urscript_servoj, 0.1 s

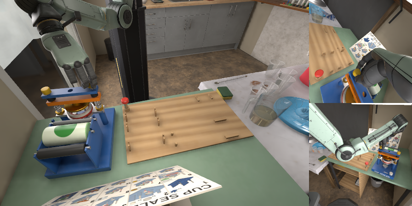R joints 69 23 92 36 -100 -62, 385 -456 1039, 0 0 -100, 100 7 0, 6, tips 20 40 149, 32 76 150, 7 55 146, -13 51 67. Torso joints 807. Camera 850 -519 1328, -57 44 -69, 62 79 -1
servoj([1.2064, 0.3941, 1.6075, 0.6209, -1.7464, -1.0871])
rq_move(241)
set_thumb([0.020, 0.040, 0.149])
set_index([0.032, 0.076, 0.150])
set_middle([0.007, 0.055, 0.146])
set_ring([-0.013, 0.051, 0.067])
set_torso([0.807])

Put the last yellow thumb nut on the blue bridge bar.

servoj([1.2006, 0.3944, 1.6047, 0.6169, -1.7406, -1.0857])
rq_move(255)
set_thumb([0.024, 0.053, 0.145])
set_index([0.029, 0.063, 0.146])
set_ring([-0.013, 0.051, 0.068])
